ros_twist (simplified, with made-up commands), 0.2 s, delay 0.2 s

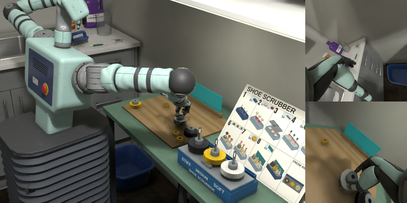R 475 -252 67, -1 20 -98, 100 5 0, 14, tips 13 20 104, 13 57 105, 6 37 59. L 380 450 342, 0 0 -100, -76 -64 0, 81, tips 13 10 103, 18 -89 104, 3 -90 105. Base. Camera -543 -1285 862, 57 69 -45, 78 -63 2

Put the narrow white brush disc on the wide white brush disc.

right_twist: {linear: {x: -0.077, y: -0.202, z: 0.176}, angular: {x: 0.00, y: -0.02, z: -0.43}}
right_gripper: {position: 0.000}
right_thumb: {thumb_x: 0.000, thumb_y: 0.000, thumb_z: 0.000}
right_index: {index_x: 0.005, index_y: 0.000, index_z: -0.004}
right_middle: {middle_x: 0.000, middle_y: 0.000, middle_z: -0.006}
left_twist: {linear: {x: -0.002, y: 0.001, z: 0.001}, angular: {x: 0.00, y: 0.00, z: 0.00}}
left_gripper: {position: 0.081}
left_thumb: {thumb_x: 0.000, thumb_y: 0.000, thumb_z: 0.000}
left_index: {index_x: 0.000, index_y: 0.000, index_z: 0.000}
left_middle: {middle_x: 0.000, middle_y: 0.000, middle_z: 0.000}
cmd_vel: {linear: {x: 0.000, y: 0.000}, angular: {z: 0.00}}
